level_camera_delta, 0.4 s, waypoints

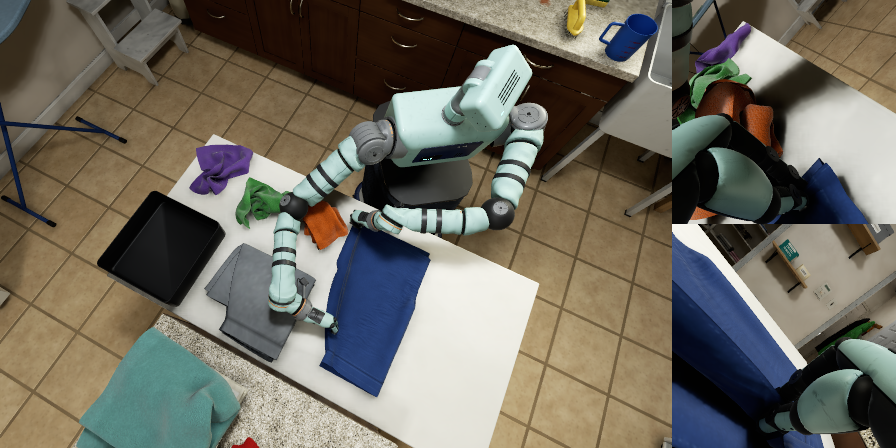R 7 1186 136, 36 89 -28, 80 -45 -40, 0, tips 14 34 106, 18 44 106, 3 37 105. L 92 1185 475, 0 100 0, 89 0 -45, 0, tips 12 -34 105, 18 -41 105, 3 -40 105. Base. Camera 2014, 1 93 37, 100 -1 0

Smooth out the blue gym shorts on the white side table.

R499502500499500498500t505544473i497471483m502487491 L499503501500500500500t506461475i496525484m502513492 B500500500
